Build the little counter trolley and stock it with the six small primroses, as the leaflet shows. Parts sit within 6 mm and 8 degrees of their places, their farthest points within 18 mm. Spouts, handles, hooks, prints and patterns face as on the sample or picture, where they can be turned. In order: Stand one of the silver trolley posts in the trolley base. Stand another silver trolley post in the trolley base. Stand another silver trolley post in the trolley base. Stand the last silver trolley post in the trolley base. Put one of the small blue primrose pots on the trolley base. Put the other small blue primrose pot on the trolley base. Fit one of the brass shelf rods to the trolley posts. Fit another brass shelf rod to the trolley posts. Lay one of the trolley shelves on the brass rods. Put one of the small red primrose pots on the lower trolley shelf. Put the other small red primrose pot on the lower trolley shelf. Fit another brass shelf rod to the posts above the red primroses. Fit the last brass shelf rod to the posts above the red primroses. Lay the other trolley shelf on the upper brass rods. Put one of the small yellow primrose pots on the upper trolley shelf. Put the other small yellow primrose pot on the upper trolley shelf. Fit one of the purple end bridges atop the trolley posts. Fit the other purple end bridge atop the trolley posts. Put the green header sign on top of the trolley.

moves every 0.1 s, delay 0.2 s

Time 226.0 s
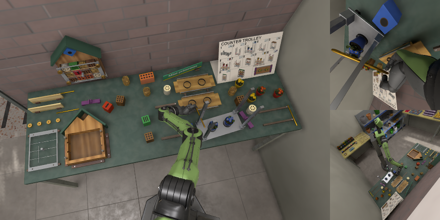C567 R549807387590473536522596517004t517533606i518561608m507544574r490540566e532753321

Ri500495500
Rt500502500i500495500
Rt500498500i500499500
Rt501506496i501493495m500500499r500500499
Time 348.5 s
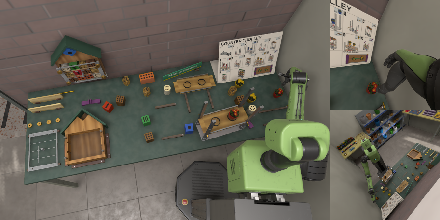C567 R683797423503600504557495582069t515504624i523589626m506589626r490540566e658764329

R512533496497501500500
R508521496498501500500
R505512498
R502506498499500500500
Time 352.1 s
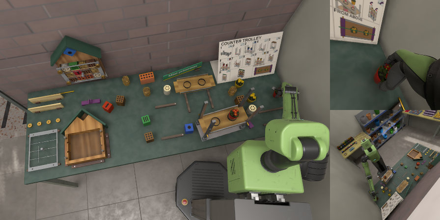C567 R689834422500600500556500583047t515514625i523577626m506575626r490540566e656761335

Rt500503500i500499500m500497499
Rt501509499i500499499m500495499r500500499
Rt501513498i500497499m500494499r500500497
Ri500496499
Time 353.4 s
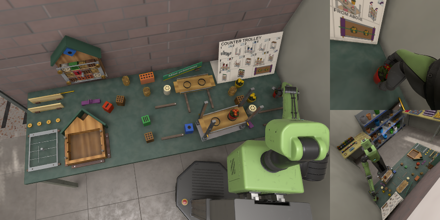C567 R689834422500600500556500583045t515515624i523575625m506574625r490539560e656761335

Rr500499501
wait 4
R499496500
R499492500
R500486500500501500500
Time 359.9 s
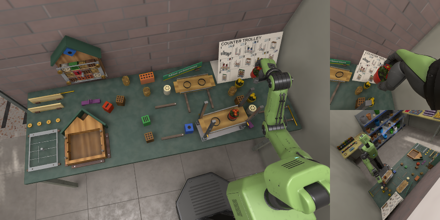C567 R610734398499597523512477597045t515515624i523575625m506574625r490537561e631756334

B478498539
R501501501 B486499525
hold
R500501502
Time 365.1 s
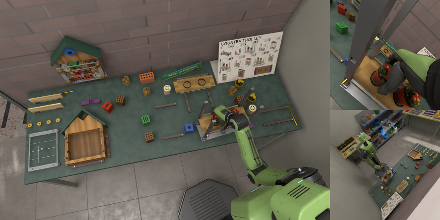C567 R573794361503600502455500589063t512505624i522584625m505581626r490536562e614781284

Ri499503500m499503500
Rm500503500
Rm500503499
Ri500501500m500503499
hold
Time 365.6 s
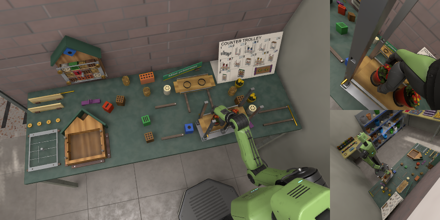C567 R573794361503600502455500589065t512507624i521588625m504585626r490536562e614781284

R500495500m500502500
R500488500
R499481500
R500476501
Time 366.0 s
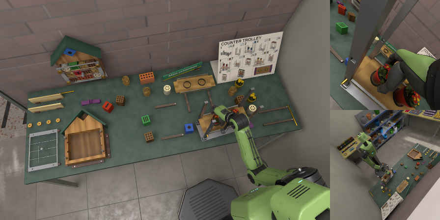C567 R573792361503600502455500589067t512507624i521589625m504588625r490536562e614780285

R502469502
R506464504502502500500
R515461510505505499500
R524462515508507499500
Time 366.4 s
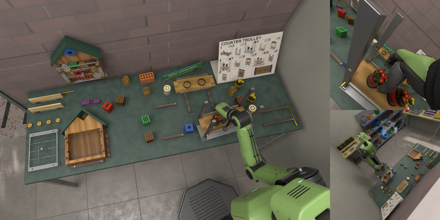C567 R573781362503600502455499589067t512507624i521589625m504588625r490536562e612778292

R530463518510509499500
R532464518511510499500
R533465516511510499500
R534466514512510499500
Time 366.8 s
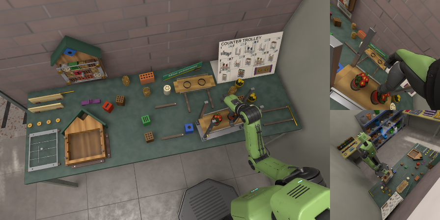C567 R582767368505599512464490593067t512507624i521589625m504588625r490536562e617775300

R534467513513509499500
R534467512514509499500
R533469509514508500500
R531471507514507500500
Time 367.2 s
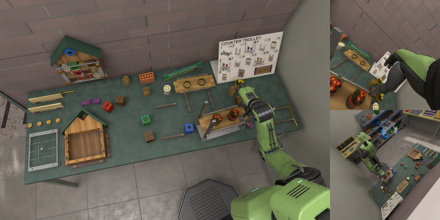C567 R598750375510595531478471593067t512507624i521589625m504588625r490536562e636769311

R525476505513505499500
R519481504511503499500
R512487502507502500500
R507493501504501500500
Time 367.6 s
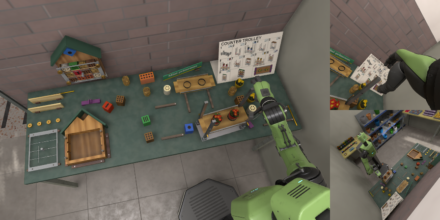C567 R610738378514587548486454588067t512507624i521589625m504588625r490536562e652762312

R503497501
hold
R500500500500500500500
hold
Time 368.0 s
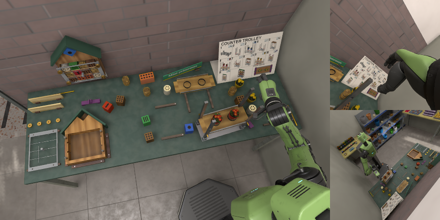C567 R613735379515584553488449585067t512507624i521589625m504588625r490536562e656760312

Ri500501500
Rt500498500i499503501m500495499
Rt501493501i497506501m500478491r500501501
Rt502487500i496511500m501460469r500502502
Rt503487499i496510499m502464461r500503503
Rt502489498i497508498m502481462r500503503
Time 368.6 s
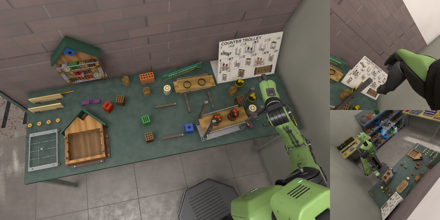C567 R613735379515584553488449585066t513499625i518597626m504563613r490537563e656760312

Ri498505498r500503502
hold
hold
Rm500500499 B500500499
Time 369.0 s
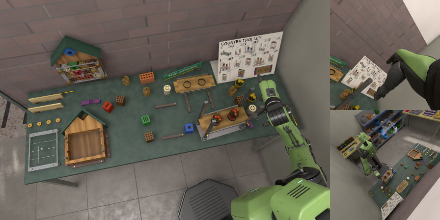C567 R613735379515584553488449585071t515488623i515604624m506544575r490540566e656760312

B500500492
B500500479
R501499499 B500500464
R502499499 B500500450
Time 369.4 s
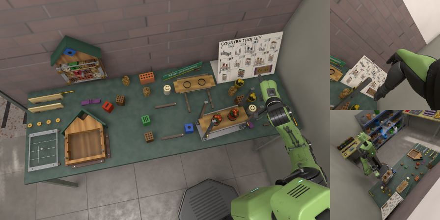C567 R617735378516584552490449585071t515488623i515604624m506544574r490540566e658760310

B500500440
R501500500500500500500 B500500432
B499500428
R500500499 B499500426
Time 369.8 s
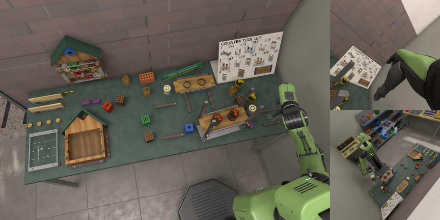C567 R642735372525584549505449586071t515488623i515604624m506544574r490540566e671760298

B499500427
B500500432
B499500441
B499500452
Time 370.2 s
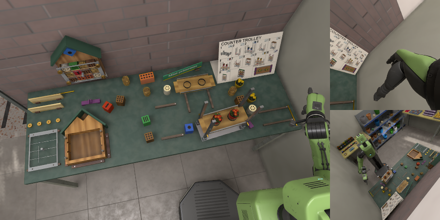C567 R671735357535584542523449583071t515488623i515604624m506544574r490540566e684760279

R499500501 B499500465
B499500479
B501500493
R499499501 B509500500
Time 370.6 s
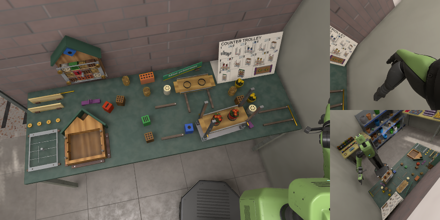C567 R685735348539584538532449580071t515488623i515604624m506544574r490540566e689760268

B522500502
B535500505
B546500508
R500502505 B554501507
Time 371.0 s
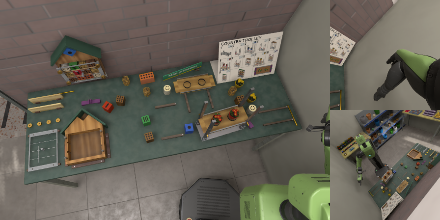C567 R687735354540584538533448579071t515488623i515604624m506544574r490540566e690760276

B560501506
B564501505
B564501504
B562501503
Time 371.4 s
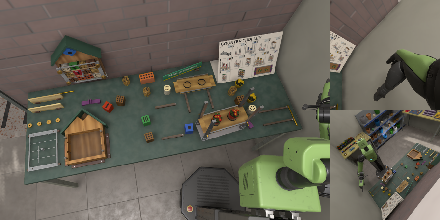C567 R688735381540584538532449580071t515488623i515604624m506544574r490540566e691760302

B556501502
B548501501
B537501501
B525501500
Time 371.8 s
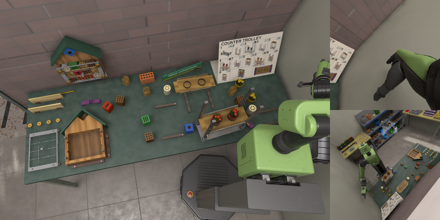C567 R689736406539584538532449580071t515488623i515604624m506544574r490540566e693760326

B512501500
B504501504
B502501514
B505501530
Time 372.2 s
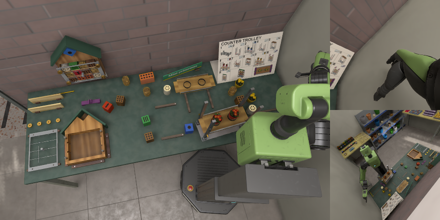C567 R689735414539584538532449580071t515488623i515604624m506544574r490540566e693760334

B508502545
R498502505 B511502557
B512502564
R498499500500500500500 B513502569
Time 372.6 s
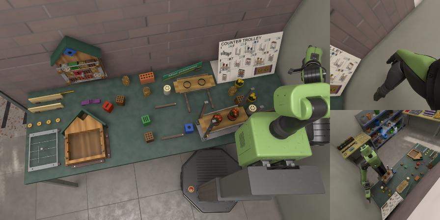C567 R673735427534584543521449583071t515488623i515604624m506544574r490540566e687760349

B513502572
B513502571
B513502567
B511502559
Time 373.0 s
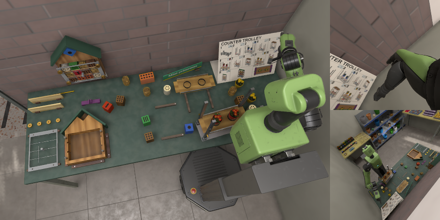C567 R642735446524584549503449586071t515488623i515604624m506544574r490540566e673760373

R500500499 B509502548
B506501536
B504501522
R502500499
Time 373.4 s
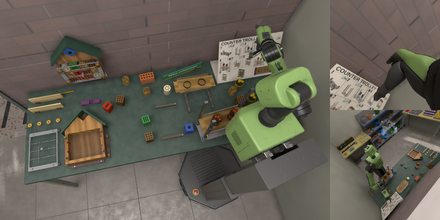C567 R620735455517584552490449586071t515488623i515604624m506544574r490540566e662760386

hold
hold
hold
hold
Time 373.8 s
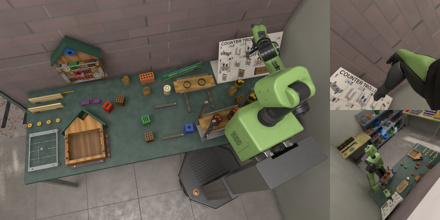C567 R617735456516584552489449585071t515488623i515604624m506544574r490540566e659760389

hold
hold
hold
B500500500
hold
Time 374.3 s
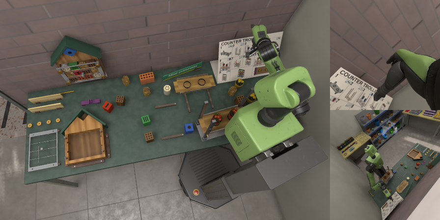C567 R617735456515584552488449585071t515488623i515604624m506544574r490540566e659760389

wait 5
R501504499499501501500t500507501i500497501
R504509498498502501500t500516501i500488501
R508519497495505502500t500515501i500488501
R511529496492507504500t500512500i500489500
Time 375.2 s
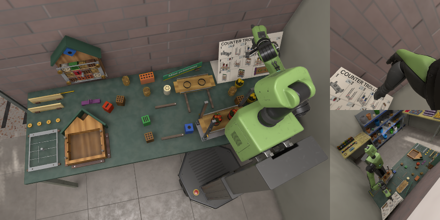C567 R618737456515585551490450586060t515496624i515599626m506544574r490540566e660760388

R515537494491509505500t500513500i500490500
R518541492490511505500t500514500i500489500
R520543489490512505500t500512500i500490500
R520543488490513505500t500510500i500490500
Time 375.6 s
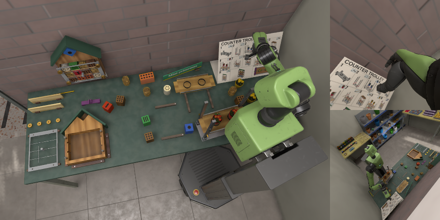C567 R624752453515591538505461592035t515513625i515583626m506544574r490540566e667761381

R522542487491514505500t500509500i500488500
R523541485492514504500t500508500i500487500
R525540484493514503500t500510500i501487500
R526540482493515503500t500504500i500493500
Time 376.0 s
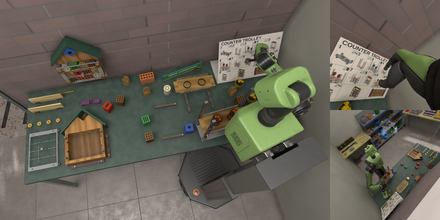C567 R633771446514596523526474593016t515525625i515569626m506544574r490540566e675760372

R527538481494515503500t500504500i500495500
R528537480495515502500t500501499i500496499
R529535479496515502500t500506499i501493498m500500499r500500499
R531534477497515502500t500502500i500500499m499500500r499500500
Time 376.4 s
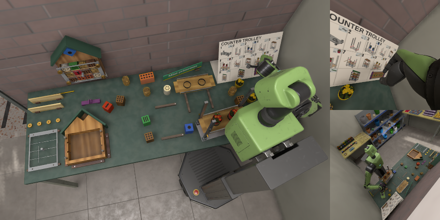C567 R645787438513598511547484587006t515531624i515560626m506544574r490540566e683756363

R532532476498515501500i500502500r500500501
R533531475498515501500m500500501
R534529474499515501500
R535527473500515500500
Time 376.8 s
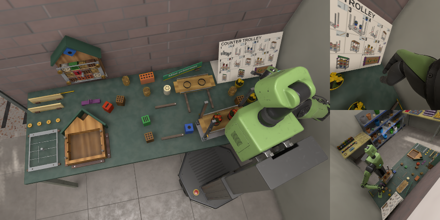C567 R658802427513599505565488575003t515533624i516559625m506544574r490540566e690750355

R536525472501514500500
R537523471501514500500
R537521470502514500500
R538519469503514500500
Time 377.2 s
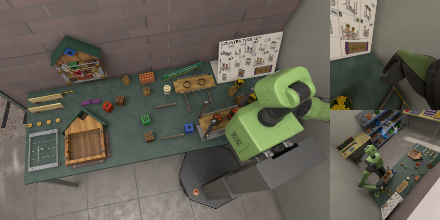C567 R674813414514599503580487559004t515533624i516559625m506544575r490541566e697742349

R539517469503513499500
R539515468504513499500
R538512469504513500500
R537510470504512500500
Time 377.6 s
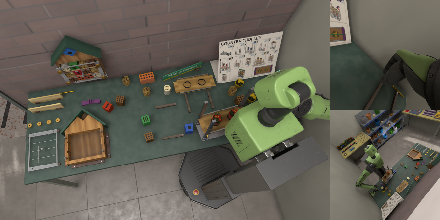C567 R690820401515599505590484541004t515533624i516559625m506544575r490541566e702733346

R532507474504510500500
R524504479503508501500
R516502486502505501500
R510501491501503500500
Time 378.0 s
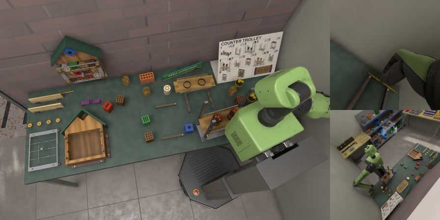C567 R704823390515598509595483526004t515533624i516559625m506544575r490541566e705724345

hold
hold
hold
hold
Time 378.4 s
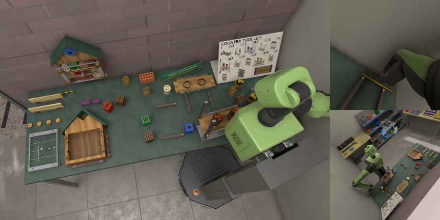C567 R706824387516598510596483524004t515533624i516559625m506544575r490541566e706723345

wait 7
R501504499500501501500
R503510498499502501500
R505518498498502502500
R506524498497502502500
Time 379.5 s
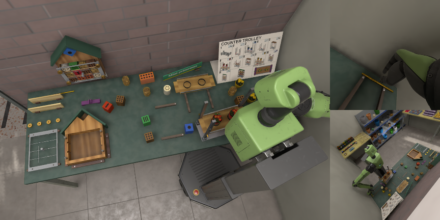C567 R707826387515598509596483523004t515533624i516559625m506544575r490541566e705725343

R506524497497502502500
R505520498498502502500
R503517499498501502500
R501515500
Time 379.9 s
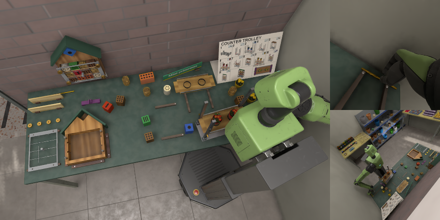C567 R709835386512599505597487520004t515533624i516559625m506544575r490541566e701735336

R501511500499501501500
R500508500499500501500
R500504500
R501503500
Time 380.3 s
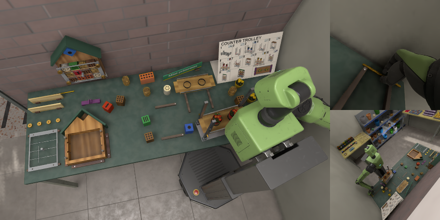C567 R709840385510599503597489520003t515533624i516559625m506544575r490541566e699739335

R502503501t499497501
hold
Rt499500501i500498500
Rt499501501i500497500
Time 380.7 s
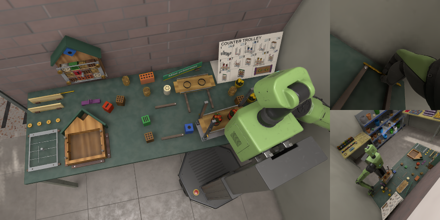C567 R709841385510599503597490520000t516537623i516559625m506544575r490541566e698740334

Rt499501501
Rt500502501i500502500
Rt500502500
Rt499503500
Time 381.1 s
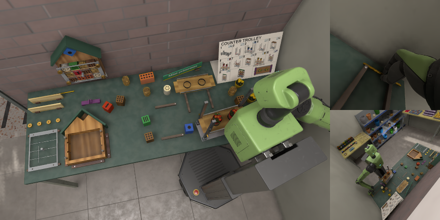C567 R708840385509600503597490520000t516539624i516558625m506544575r490541566e698740334

Rt499504500
Ri499501500
Rt500502499i500498499m500500499r500500499
Rt500506497i501493498m500500497r500500497
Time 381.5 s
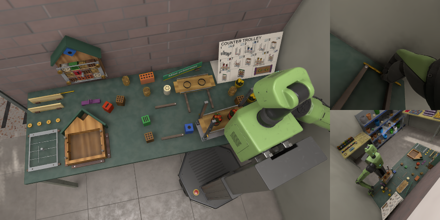C567 R708840385509600503597490520000t515540624i516560625m506544575r490541566e698739334

hold
Rt500506498m500500497r500500497
Rt500505499m500500497r500500497
Rm500500497
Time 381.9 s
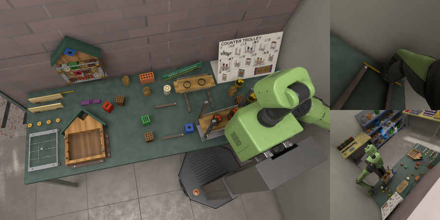C567 R709841385509600503597490520000t516542623i516557624m506544572r490541563e698740334

Rm500500497r500500497
Rm500500497
Rm500500497r500501497
Rr499498499
Rt500503499r499498499
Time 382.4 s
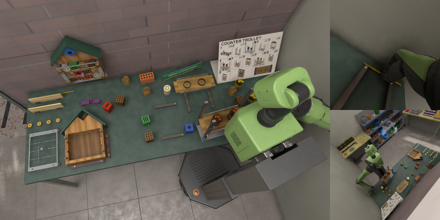C567 R709841385510599503597490520000t516542624i516557624m506544567r490541559e698740334

Rm500500499
Rr500499500
hold
hold
Rt500502499r500499501
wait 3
R502502505r501499501
R501502509t500502500
R500502513501500500500t502502500
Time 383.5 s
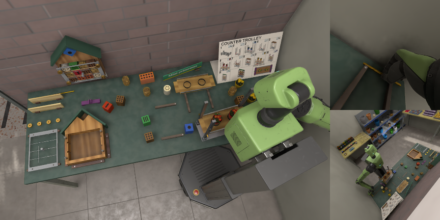C567 R709841385510599503597490520000t515541623i516556624m506544566r490537559e698740335

R499502516502500500500t504502500
R498502518
R498502518502499500500t505501500
R498502516t504500500
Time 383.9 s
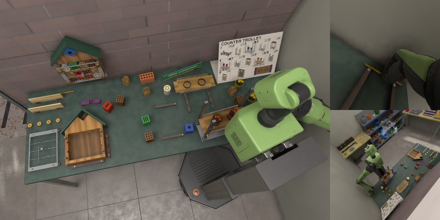C567 R708841390510599504597489520000t513542623i516556624m506544566r491536560e697742336

R499502512
R500502507501500501500
Ri500497500
hold
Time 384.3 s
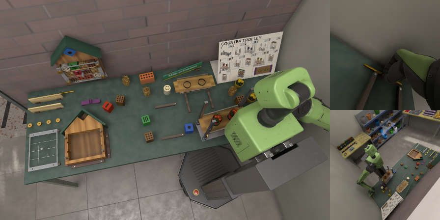C567 R708841394510599505597489521000t513542623i516557624m506544566r491536560e696743338

Ri500497499
Rt503500500
Rt501500500i500499499
Rt500499500i500501500
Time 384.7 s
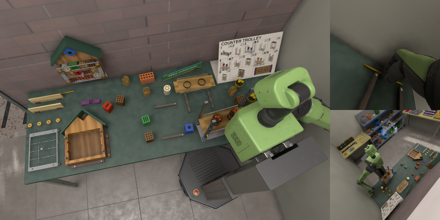C567 R707841394510599506597489521000t513542623i516557625m506544565r491536560e696743338

Rt500498500i500502500
Rt500496500i499503500
R501501502t501495501i500502500
Ri500502500
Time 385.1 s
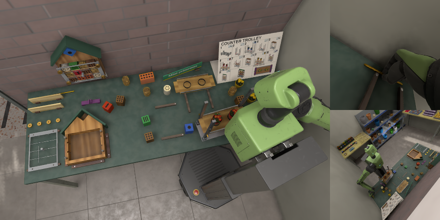C567 R707841395510599506597489521000t512542622i516560625m507544565r491536560e696743338

Rt502495502i500501500
Rt502494502i500499500
Rt502493502
Rt502492502
hold
Rt503492503
Rt503491503
R500500502500500500500
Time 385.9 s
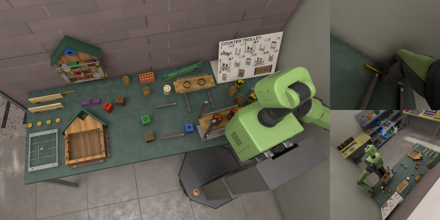C567 R708841395510599506597489521000t513540622i516561625m507544565r491536560e696743338

R500497502t502490503
R499493502501500499500
R500488500501499498500
R499485501501499498500t499500500m500500502r500501502
R497489509500498497500t500501499i500501500m500499505r500502504
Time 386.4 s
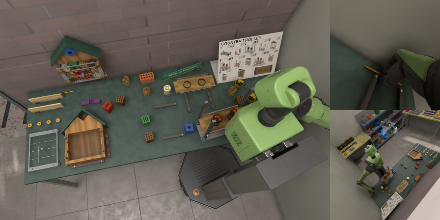C567 R708838395511599507597488521006t515531625i516561625m507544565r491536560e698741339

R495495519498498496500m500500504
R495499524496497496500m500501504r499502503
R495499523496497496500m500501503r499502502
R496498516497498497500i499501501
